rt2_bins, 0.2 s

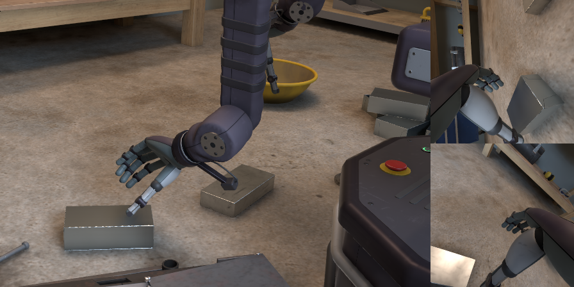R 667 -136 249, 0 0 -100, 100 0 0, 114, tips 15 -24 137, 21 109 141, 4 109 141, -13 110 136, -28 111 118. L 646 229 94, 43 56 -71, -79 61 0, 104, tips 15 17 139, 21 -101 140, 4 -102 140, -12 -102 136, -28 -105 121. Camera -134 908 636, 60 -70 -38, -74 -67 7

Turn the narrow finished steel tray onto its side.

0 128 128 128 128 128 128 0 128 128 128 128 128 128 128 128 128 128 128 128 128 128 128 129 130 123 128 128 128 23 128 128 128 128 128 128 128 128 128 128 128 128 128 128 128
